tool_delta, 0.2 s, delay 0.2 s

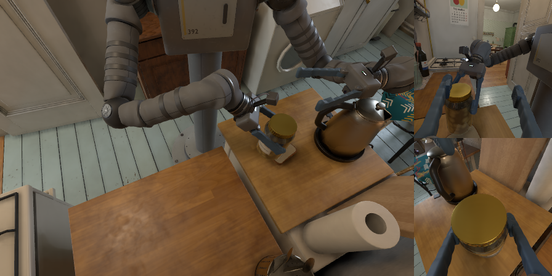R 220 543 336, 76 64 -14, -18 0 -98, 92. L 287 426 418, -99 7 -12, -12 10 99, 124. Camera 700, 0 86 51, 100 0 0

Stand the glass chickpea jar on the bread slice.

R500464543509500493478 L500500500500500500500
